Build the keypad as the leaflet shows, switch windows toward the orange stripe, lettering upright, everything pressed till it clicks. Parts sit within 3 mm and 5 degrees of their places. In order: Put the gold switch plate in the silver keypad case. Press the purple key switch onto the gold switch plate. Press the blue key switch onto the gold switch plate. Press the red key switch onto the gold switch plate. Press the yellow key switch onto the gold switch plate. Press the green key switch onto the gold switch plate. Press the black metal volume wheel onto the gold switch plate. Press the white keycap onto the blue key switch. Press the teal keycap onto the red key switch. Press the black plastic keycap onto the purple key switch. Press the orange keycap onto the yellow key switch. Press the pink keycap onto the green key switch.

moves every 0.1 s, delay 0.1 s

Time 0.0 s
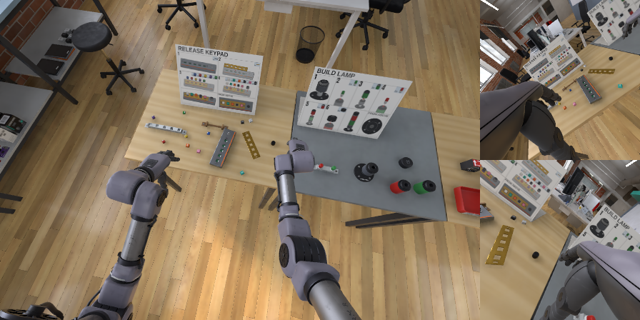C569 R555715339500600500520500598096t515488623i526605624m505606625r484606622l460602603e537639241 L437678306500600500480500402096t515512623i526395624m505394625r484394622l460398603e421650205

hold
Rm500498500
Rm500481499r501490501l500498501
Rm500456485r504458494l505476507
Rm500444462r505437467l511447495
Ri500499500m500458456r504448447l512439467
Rm500481468r501476456l507461453
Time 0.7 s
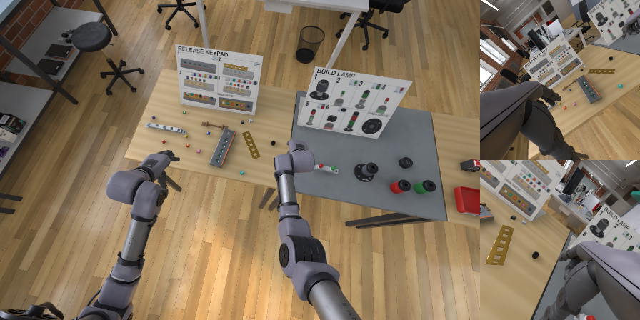C569 R555715339500600500520500598074t515488623i526605625m505548592r489543592l471549598e537639241 L437678306500600500480500402096t515512623i526395624m505394625r484394622l460398603e421650205

Rr500496478l502489465
Ri500501500m500499494r500499493l499501485
Rm500500495r500500495l500501494
R502500500
R509499499500501500500r500501498
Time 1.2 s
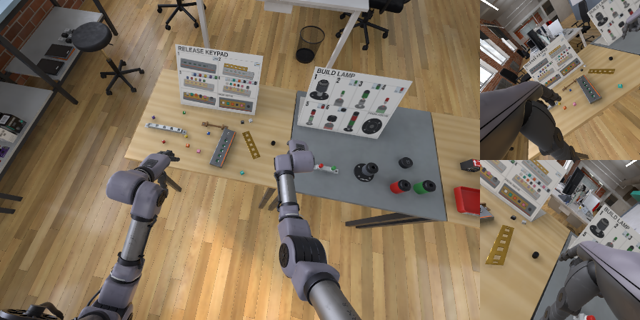C569 R555715339500600500520500598072t515488623i526605624m505543575r489540567l473538560e537639241 L437678306500600500480500402096t515512623i526395624m505394625r484394622l460398603e421650205

R521497498499502500500
R535495496498503501500
R548491495498504502500
R559486493499504502500
R567480491499503503500
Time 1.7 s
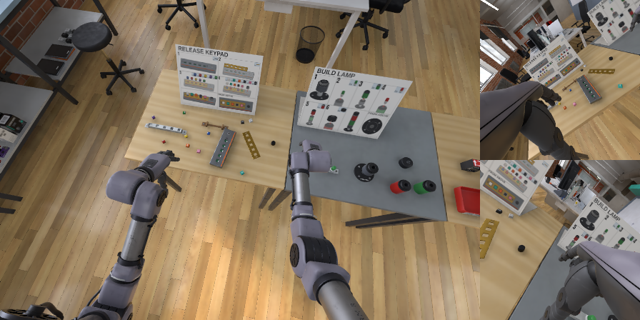C569 R574711337498600498525502597072t515488623i526605625m505543574r489540566l473538560e548640240 L437678306500600500480500402096t515512623i526395624m505394625r484394622l460398603e421650205

R569472490499501504500
R570463490501499505500
R566455489502496505500
R561447487503492505500
R554437486504487504500
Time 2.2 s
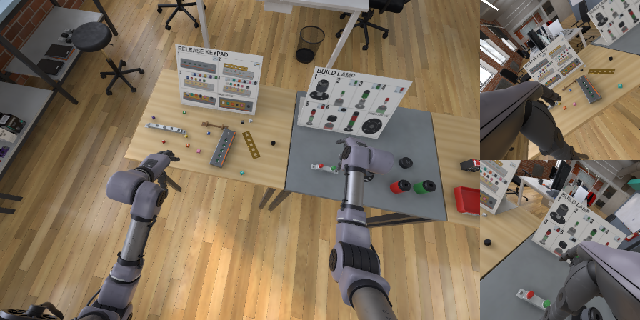C569 R608691331490600500521502598072t515488623i526605625m505543574r489540566l473538560e574639235 L437678306500600500480500402096t515512623i526395624m505394625r484394622l460398603e421650205

R546429483505482503500
R535425480505478502500
R523425476504475500500
R513427473504472499500
R505429469503470498500
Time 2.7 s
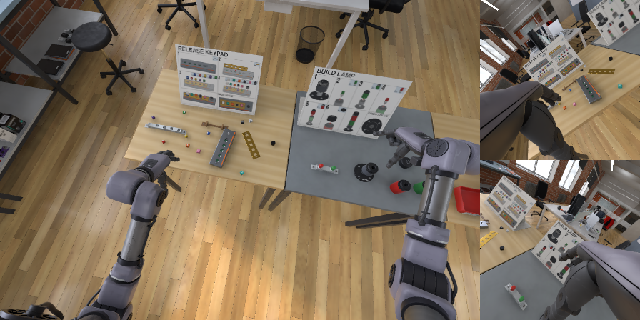C569 R624654320489599504481494598072t515488623i526605625m505543574r489540566l473538560e602627225 L437678306500600500480500402096t515512623i526395624m505394625r484394622l460398603e421650205

R498437466502471497500
R493444464501471495500
R491454464500473495500
R491462468499476496500
R492471472498481497500
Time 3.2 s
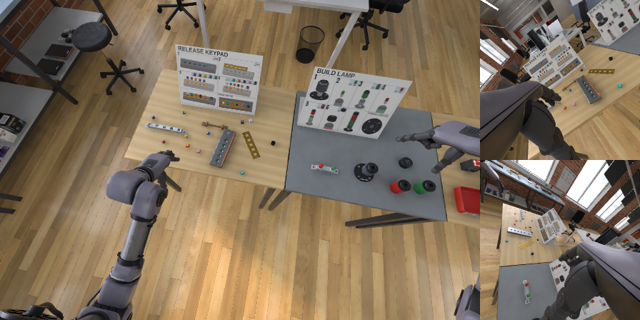C569 R621627303497600502437497577072t515488623i526605625m505543574r489540566l473538560e619613214 L437678306500600500480500402096t515512623i526395624m505394625r484394622l460398603e421650205

R493479479498485498500
R495487486498490499500
R498494493499495500500
hold
R500500500500500500500
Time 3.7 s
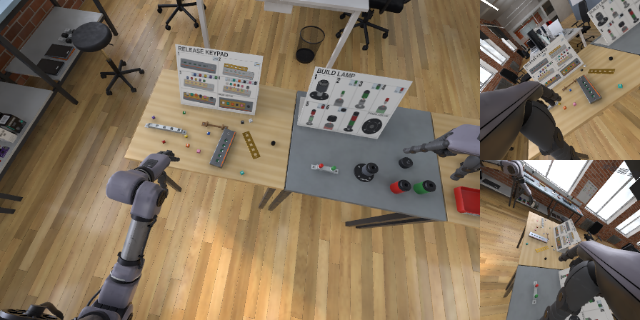C569 R619620296500600500425500566072t515488623i526605625m505543574r489540566l473538560e623608211 L437678306500600500480500402096t515512623i526395624m505394625r484394622l460398603e421650205

hold
hold
R500515500t500503501i500497501 L502495503504500499500
R500530500t500506501i499494501 L504489506508501498500
R499542499t500509501i499490501 L506482508512502496500
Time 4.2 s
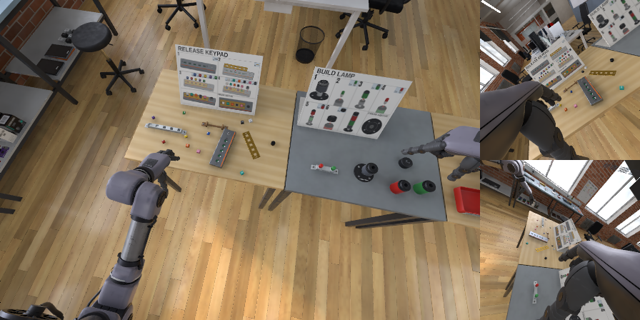C569 R619626296500600500425500566067t515490624i526602626m505543574r489540566l473538560e621610210 L438675308501600505480506402096t515512623i526395624m505394625r484394622l460398603e421650204

R500542500t500510500i499490500 L509477510516502495500
R500529500t500511499i499490498 L510472510518502494500
R501512500t500511494i499490494 L510471508518502494500
R500501500t500511489i499490489 L509467507519502493500
Rt500510486i499490487 L509467505519502493500
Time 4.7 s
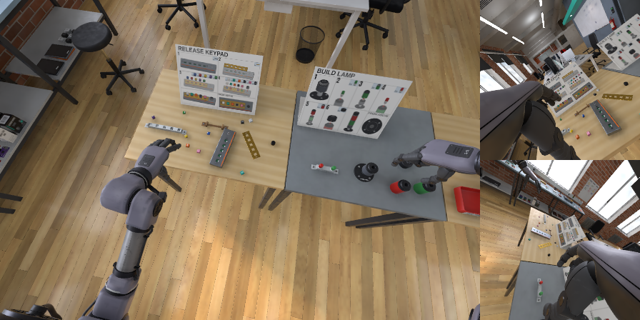C569 R619638296500600500425500566040t515508619i524584620m505543574r489540566l473538560e619615208 L443661313512593535478536409096t515512623i526395624m505394625r484394622l460398603e420648198

Rt500507496i500498500 L508465503519502494500
Rt500510499i499490498m500500498r500500498l500500498 L508465502518502494500
Rt500501497i500499496m500500501r500499500l500500499 L506470500515502494500
Rt500502499i500498499m500500501r500500499 L504478499511501496500
Rt501508497i500494499m500500498r500501498l500500499 L502488500506501498500
